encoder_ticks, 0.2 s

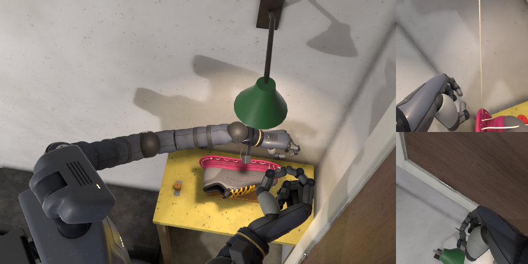R joints 110 53 -30 108 70 -81 127, 429 -232 865, 55 83 12, 83 -55 0, 0, tips 16 40 106, 19 51 109, 6 44 69, -10 41 61, -21 40 56. L joints 55 10 -40 61 48 -32 -7, 774 11 240, 44 -34 -83, -72 43 -55, 5, tips 17 -33 106, 18 -62 108, 6 -43 74, -10 -40 66, -22 -39 59. Torso joints 769. Base. Camera 119 -448 1487, 28 47 -83, 87 -50 1
3303,2655,1711,3273,2840,1126,3488,0,16,40,106,19,51,109,6,44,69,-10,41,61,-21,40,56,2675,2163,1590,2738,2596,1680,1968,5,17,-33,106,18,-62,108,6,-43,74,-10,-40,66,-22,-39,59,769,0,0,2048

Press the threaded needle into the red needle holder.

3337,2640,1728,3237,2822,1133,3497,0,18,45,104,21,44,104,7,44,68,-11,41,61,-21,40,55,2675,2163,1590,2738,2596,1680,1968,5,18,-33,106,18,-61,108,6,-44,74,-10,-40,66,-21,-39,59,769,0,0,2048
